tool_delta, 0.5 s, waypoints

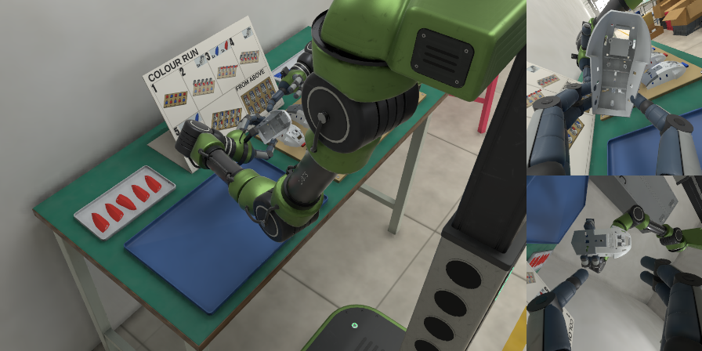R 52 879 1180, -30 -15 -94, 71 -69 -11, 73, tips 0 -46 146, 12 45 147, -12 45 147. L 7 922 1092, 60 21 77, 56 57 -60, 47, tips 0 32 145, 12 -33 146, -12 -32 146. Base. Camera 1050, 0 70 71, 100 0 0

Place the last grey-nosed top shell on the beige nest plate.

R500500500500500500501t500499500i500500500m500500500 L513508520524503428485t500481495i500519495m500516496 B500500500
